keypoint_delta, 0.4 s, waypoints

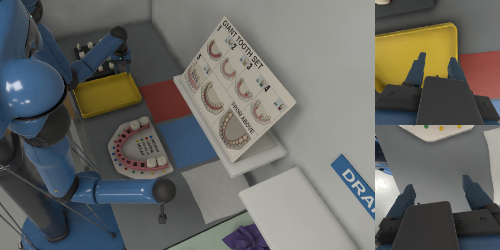R -2 1114 466, -12 93 34, 94 0 33, 94. L -208 1151 1128, 0 100 0, 99 0 11, 46. Base. Camera 1252, 9 81 58, 99 -10 0

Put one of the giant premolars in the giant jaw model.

R500500500 L430514596494499522506499479 B500500500
